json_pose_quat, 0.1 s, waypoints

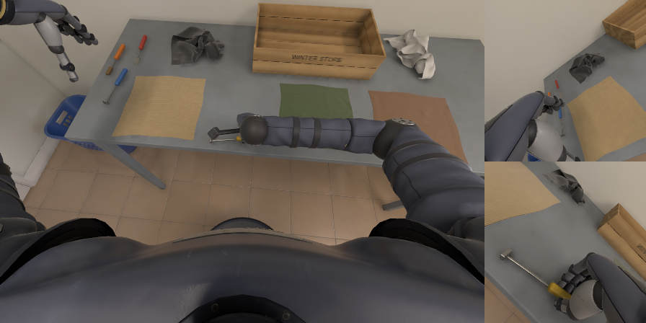R 468 -4 16, 0 0 -100, 99 10 0, 13, tips 15 30 125, 21 59 126, 4 58 126, -12 58 122, -28 60 109. L 495 358 308, 0 0 -100, -100 0 0, 96, tips 15 12 123, 21 -106 124, 4 -106 125, -13 -107 122, -28 -104 102. Base. Head 0 66. Camera 110 0 598, 41 0 -91, 0 -100 0
{"right": {"position": [0.468, -0.004, 0.016], "rotation": [0.000, 0.669, 0.743, 0.000], "gripper": 0.013, "thumb": [0.015, 0.030, 0.125], "index": [0.021, 0.059, 0.126], "middle": [0.004, 0.058, 0.126], "ring": [-0.012, 0.058, 0.122], "little": [-0.028, 0.060, 0.109]}, "left": {"position": [0.495, 0.358, 0.308], "rotation": [0.001, 0.707, -0.707, 0.000], "gripper": 0.096, "thumb": [0.015, 0.012, 0.123], "index": [0.021, -0.106, 0.124], "middle": [0.004, -0.106, 0.125], "ring": [-0.013, -0.107, 0.122], "little": [-0.028, -0.104, 0.102]}, "base": [0.000, 0.000, 0.000], "head": [0.001, 1.150]}

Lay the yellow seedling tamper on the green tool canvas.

{"right": {"position": [0.468, -0.010, 0.041], "gripper": 0.000, "thumb": [0.018, 0.055, 0.116], "index": [0.020, 0.048, 0.122], "middle": [0.004, 0.053, 0.123], "ring": [-0.012, 0.053, 0.122], "little": [-0.028, 0.056, 0.109]}, "left": {"position": [0.495, 0.358, 0.307]}, "head": [-0.012, 1.144]}
